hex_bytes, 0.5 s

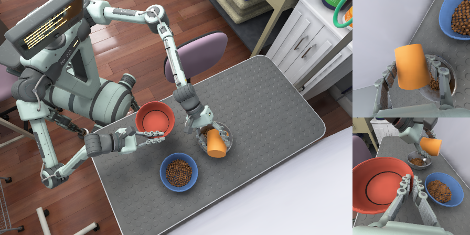R -54 811 248, 83 49 27, 22 15 -96, 6. L 169 824 225, 54 63 -56, -76 65 0, 73. Camera 1779, 1 93 38, 100 -1 0

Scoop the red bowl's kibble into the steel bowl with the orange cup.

47B88255B8BB7D06E7FF17447E57D893CB7B54C6CE
